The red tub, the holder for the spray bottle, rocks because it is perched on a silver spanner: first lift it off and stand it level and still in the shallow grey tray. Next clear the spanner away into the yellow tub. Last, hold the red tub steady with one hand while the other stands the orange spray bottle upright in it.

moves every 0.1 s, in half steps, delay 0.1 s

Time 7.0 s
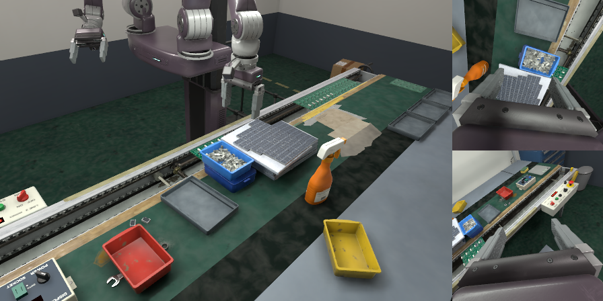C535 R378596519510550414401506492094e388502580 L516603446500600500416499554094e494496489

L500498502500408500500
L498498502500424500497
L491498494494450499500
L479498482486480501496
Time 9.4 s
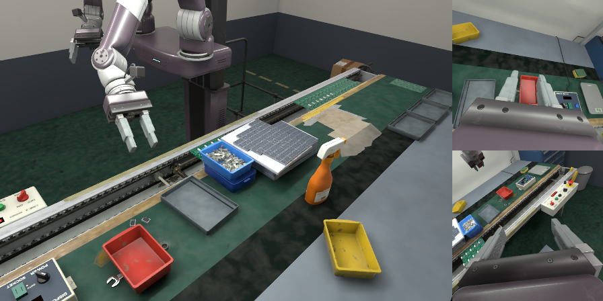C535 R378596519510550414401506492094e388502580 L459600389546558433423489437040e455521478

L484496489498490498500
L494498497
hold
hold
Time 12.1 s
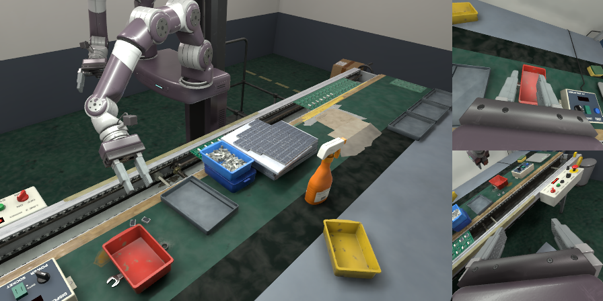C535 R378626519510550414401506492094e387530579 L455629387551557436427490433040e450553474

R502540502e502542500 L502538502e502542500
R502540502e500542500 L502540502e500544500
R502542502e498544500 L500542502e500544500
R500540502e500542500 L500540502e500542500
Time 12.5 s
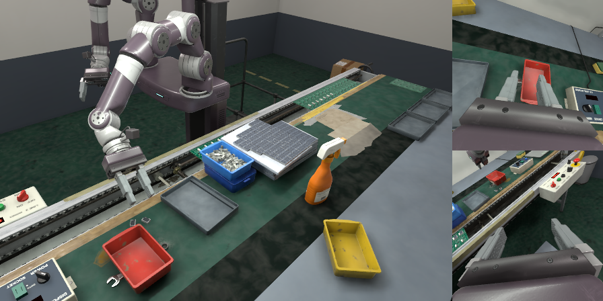C535 R378636519510550414401506492094e387539579 L456638387551557436427490433040e450563474

R500540502e500542500 L500538502e500540500
R502540502e500542500 L502538502e500540500
R502538502e502540500 L502538502e502540500
R500530502e506534503 L500530502e502536502
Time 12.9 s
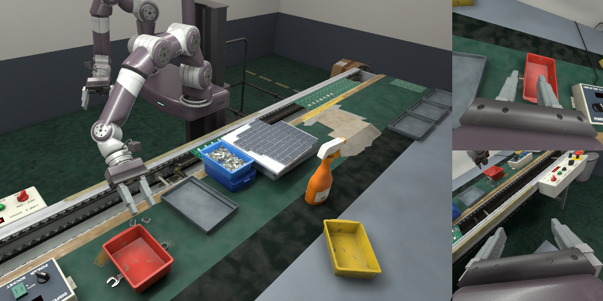C535 R378645519510550414401506492094e387549579 L455648387551557436427490433040e450572474

R500522502e509526506 L500520502e502528502
R502512502 L502510502e502516502
R502502502
hold
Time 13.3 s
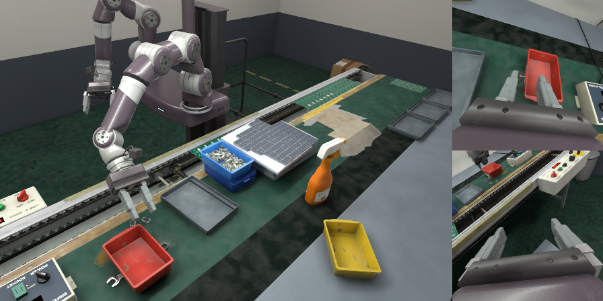C535 R378649519510550414401506492094e389555580 L455652387551557435427490433040e450578474

hold
hold
hold
L508516489500498502500
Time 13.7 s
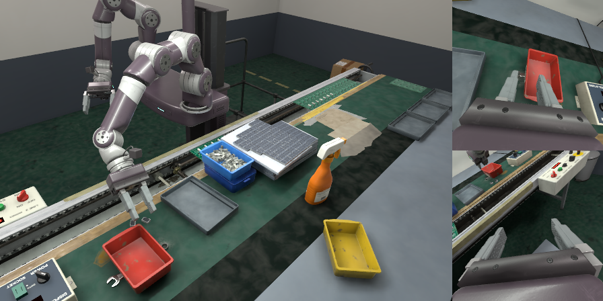C535 R378649519510550414401506492094e389554580 L455652387551557436427490433040e450578474

L515534476502496502500
L518538469500496500500
L520534471500496500500
L519528475
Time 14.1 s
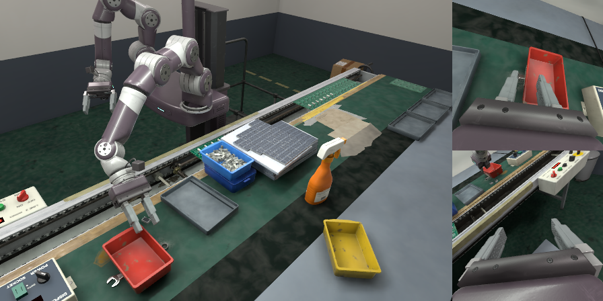C535 R378649519510550414401506492094e389554580 L458659381553557437429490431040e450584470

L520524479
L518522481
L515518485
L510510492
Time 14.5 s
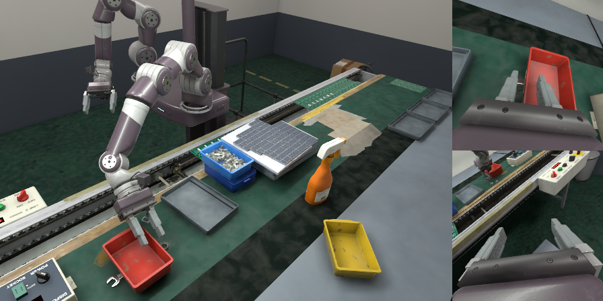C535 R378649519510550414401506492094e389554580 L463665376553558438429490430040e451590465

L502500498
hold
hold
L500498502500500500460
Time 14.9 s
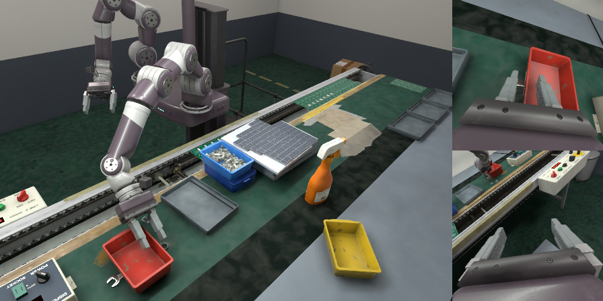C535 R378649519510550414401506492094e389554580 L463665376553558438429490430040e452591464

hold
hold
hold
L501492504
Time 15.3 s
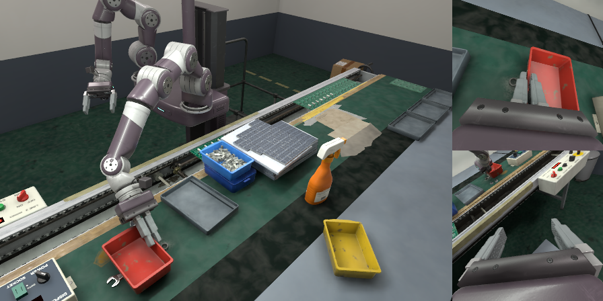C535 R378649519510550414401506492094e389554580 L463665376553558438429490430009e452591464

L503470505
L506448511500498500500
L519448542
L533462573500496500500
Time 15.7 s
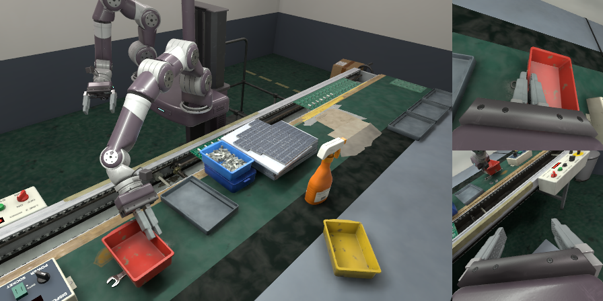C535 R378649519510550414401506492094e389554580 L464658378553558438429490430009e453587466

L544478592
L549492599502494502500
L549498599
L549500599504492501500
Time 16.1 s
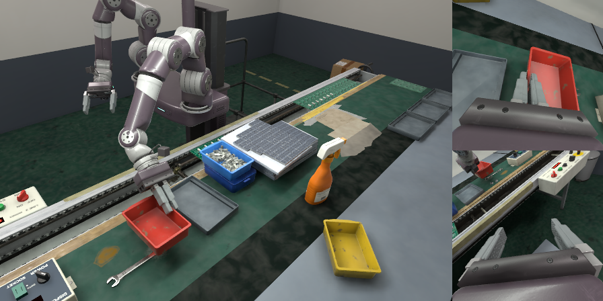C535 R378649519510550414401506492094e389554580 L473655397554558439431489429009e458574478

L548500601504492501500
L549500599502494500500
L544500590502494500500
Re502500500 L538500578502494500500e516472536
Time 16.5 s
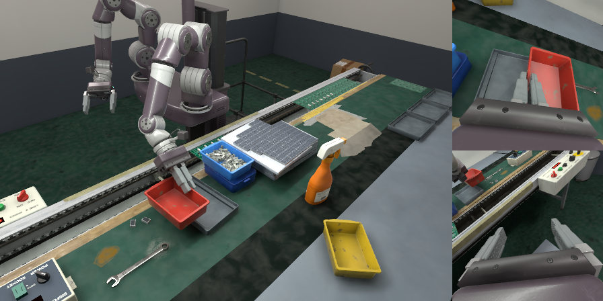C535 R378649519510550414401506492094e389554580 L483655418555560442434489426009e464567491

L528500558
L518500536502496500500
L510500520
L504498509
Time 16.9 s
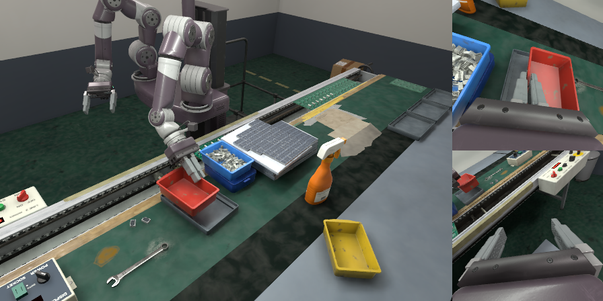C535 R378649519510550414401506492094e389555580 L488655429557561444436490424009e467563498

hold
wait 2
L502498502
L509502504
L526510505498500500500e509504496
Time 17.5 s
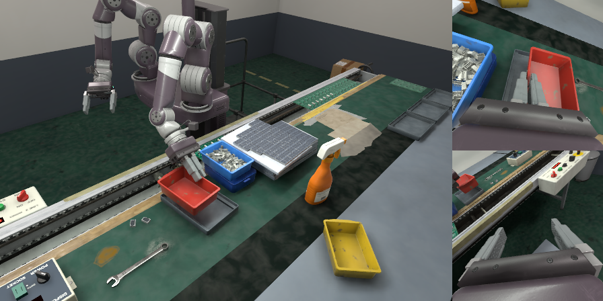C535 R378649519510550414401506492094e389554580 L489655430557561444436490424009e467562498

L535518507498502502500e510504488
Re498498498 L533522506e510504479
L524524504e506514481
L512528502e501522484
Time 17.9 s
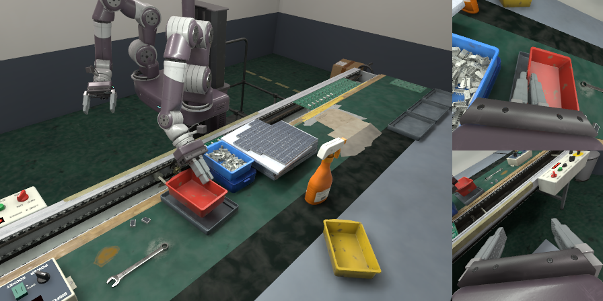C535 R378649519510550414401506492094e388554580 L495659431556561443435489425009e469563496

L504528503e497522483
L500524502
L500518502
L500508502
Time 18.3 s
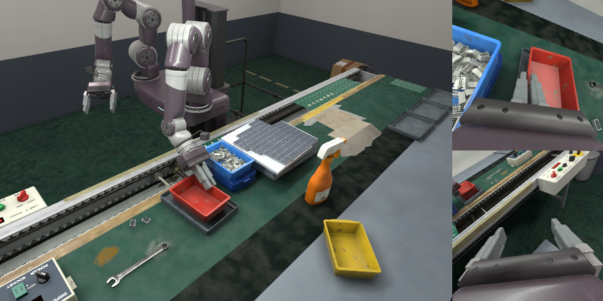C535 R378649519510550414401506492094e389555580 L497665431556561443435489424009e469567492

hold
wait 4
L498500500
hold
L500500500
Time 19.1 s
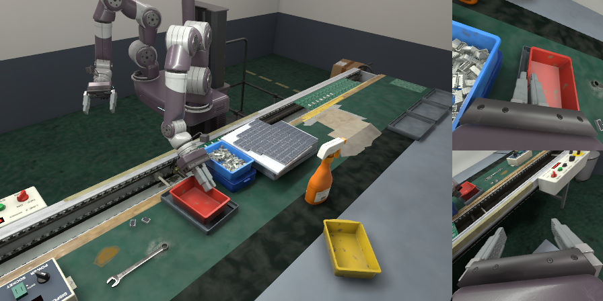C535 R378649519510550414401506492094e389555580 L496666431556561443435489424009e469568491

hold
hold
L500500500500500500518
hold
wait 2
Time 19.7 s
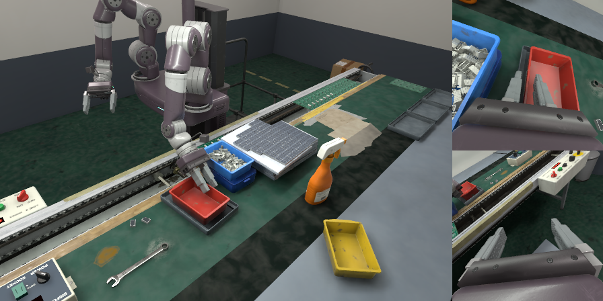C535 R378649519510550414401506492094e389555580 L496667431556561443435489424027e469569491

L495486505
L483464513
L476454498502506500503
L473462462506518503500
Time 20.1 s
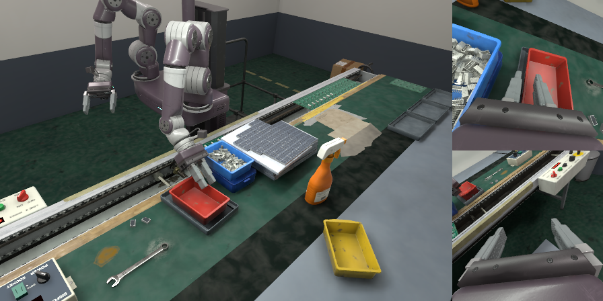C535 R378649519510550414401506492094e389555580 L494662432555561443435489425027e468566494

L474478434511528506504
L478490421513532507500
L479496417513532508506
L477498418513534508500
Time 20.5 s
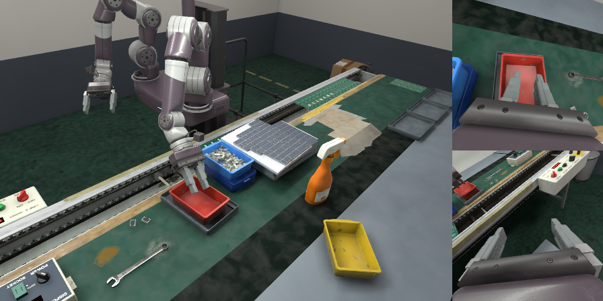C535 R378649519510550414401506492094e389555580 L489658417541568439421492439033e470562492

L476498422511534506500
L477496428509536506500
L477496439506536503500
L479496449500536500500
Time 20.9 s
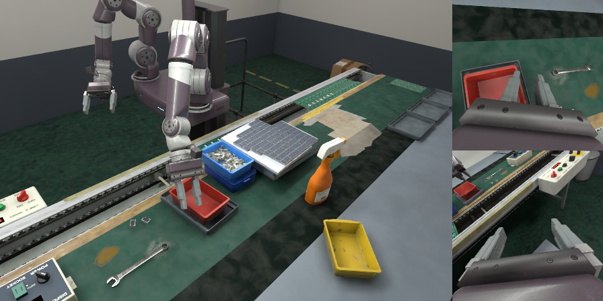C535 R378649519510550414401506492094e389555580 L484658400521574437409493460033e473562483

L480496456498538500503
L481496460498538498500
L481496460498536498500
L479496459498536498500
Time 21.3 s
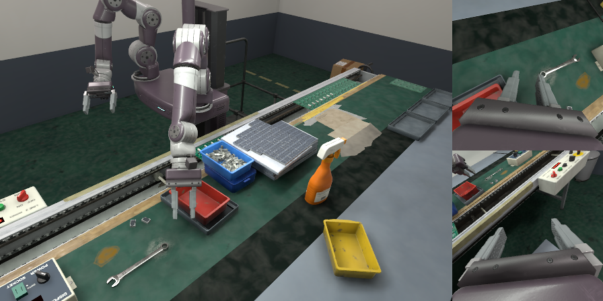C535 R378649519510550414401506492094e389555580 L479658390504574433401494487036e476567480

L479496459498538498500
L479496461498538498500
L476496463498536500503
L476498465498536500500
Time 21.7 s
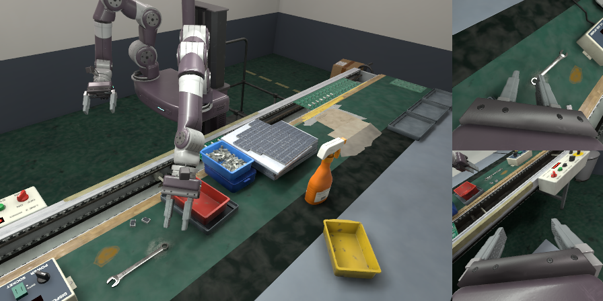C535 R378649519510550414401506492094e389555580 L475658381487574434401496515036e478576478

L474498467496536499500
L473496470494536499500
L476496475491536502500
L479498484489534506500
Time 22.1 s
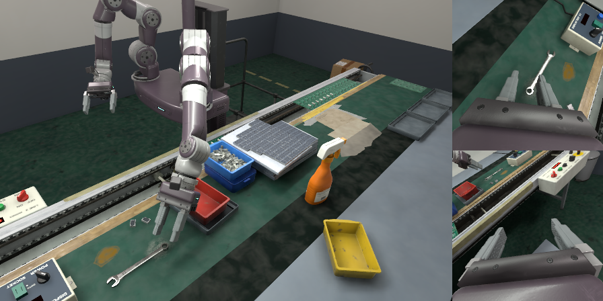C535 R378649519510550414401506492094e389555580 L469657374470572438409498541039e481584473

L478496490484532507500
L479494494484532509500
L478494498484530509500
L479494502486526508500
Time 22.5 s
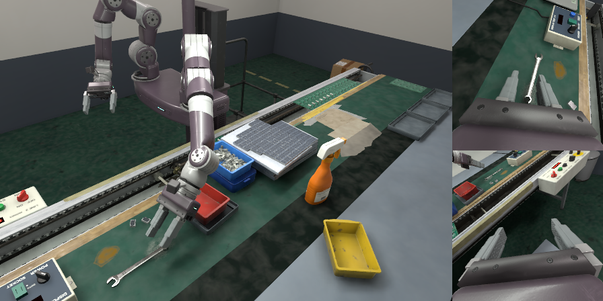C535 R378649519510550414401506492094e389555580 L465657371451564440422498562039e484593470

L485496505489522506500e510518490
L489496504493516505500e508508489
L493498503495508503500e503500493
L497498504498504502500
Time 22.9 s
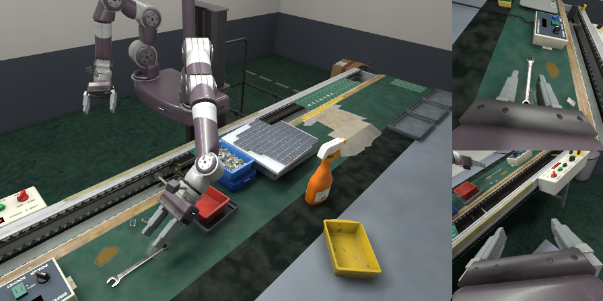C535 R378649519510550414401506492094e389555580 L462656371441558444431500573039e486597467

L499498504
hold
L500496502
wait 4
L499496504
hold
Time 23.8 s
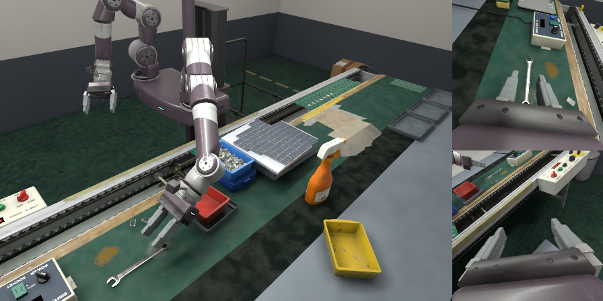C535 R378649519510550414401506492094e389554580 L461657371440557444432500573039e486597467

L499496504
hold
hold
L492520500500498500497
L482544499500496500500
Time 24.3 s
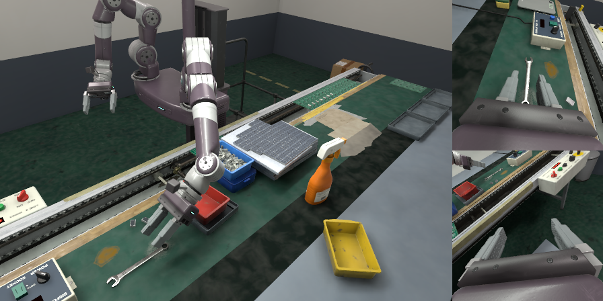C535 R378649519510550414401506492094e389554580 L461656372440557444432500573039e486597467

L478550496500496500500
L481546494500496500500
L481536492
Re502500500 L481526490e491516484
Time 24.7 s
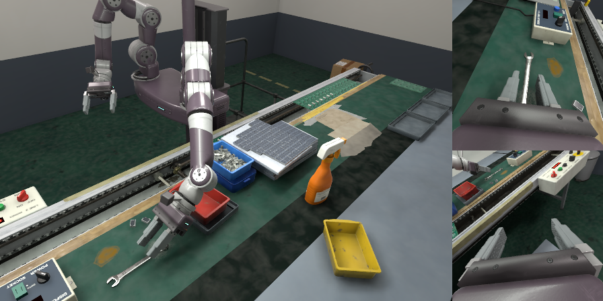C535 R378649519510550414401506492094e389554580 L457667370441558443430500572036e484603465

L484522489498498500497e493512482
L486516489e492514486
L491508494e495510493
L498500500500500500500e498504498
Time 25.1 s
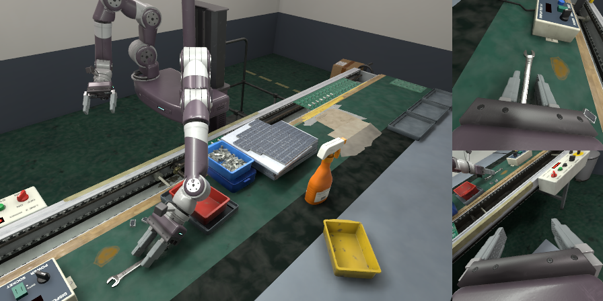C535 R378649519510550414401506492094e389555580 L454673367442557442430500571033e482607462

Le498502500
hold
hold
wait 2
L498500500500500500467
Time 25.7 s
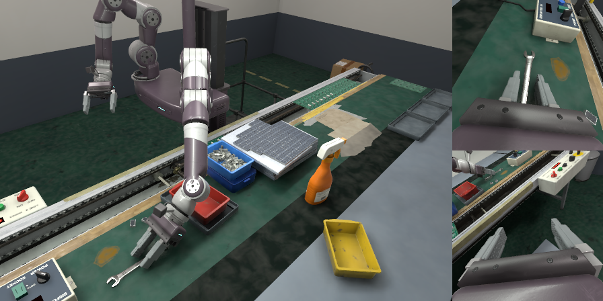C535 R378649519510550414401506492094e389555580 L454673367442557442430500571033e482607461

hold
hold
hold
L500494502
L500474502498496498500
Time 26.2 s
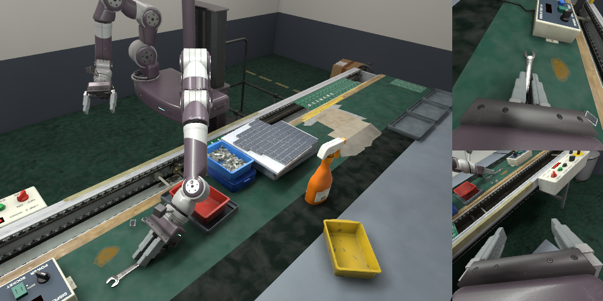C535 R378649519510550414401506492094e389555580 L453673367442557442430500571012e482607461

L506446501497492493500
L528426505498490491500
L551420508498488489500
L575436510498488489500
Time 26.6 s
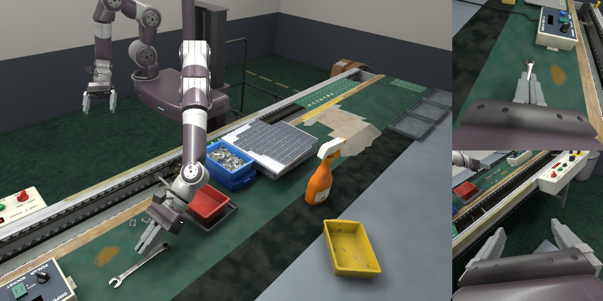C535 R378649519510550414401506492094e389555580 L457661367448559438425505566000e481598464

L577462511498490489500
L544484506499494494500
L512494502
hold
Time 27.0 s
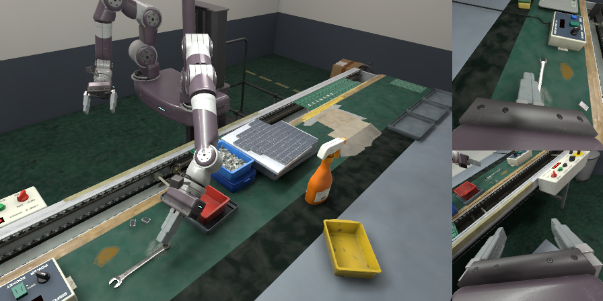C535 R378649519510550414401506492094e389555580 L469654369456561434422510561000e485590469

L497502506500500502540
L493516517500504508500
L489528526504506513500
L487528526504506513500
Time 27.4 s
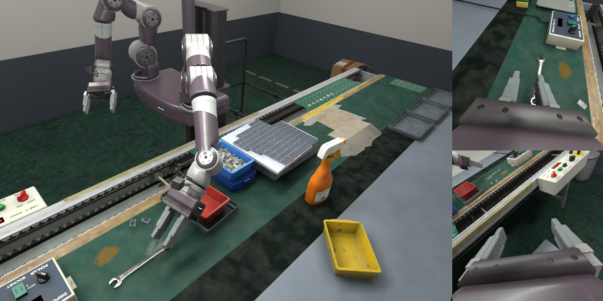C535 R378649519510550414401506492094e389555580 L468657371452559435423506563040e485591469

L490522521502504509500
L495510513501502504500
L499504508
L499498504500502502500
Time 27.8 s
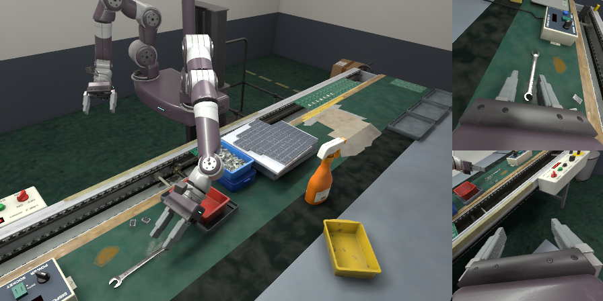C535 R378649519510550414401506492094e389555580 L467661374447558438424501565040e486594470

hold
hold
L496500501500500500497
L481512494500504500500
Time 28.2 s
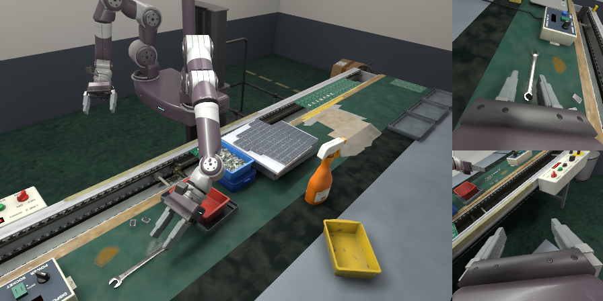C535 R378649519510550414401506492094e389555580 L466661374446557438424500565040e487594469

L466522487500508500497
L462528485500508500500
L466526485500506500500
L472524487
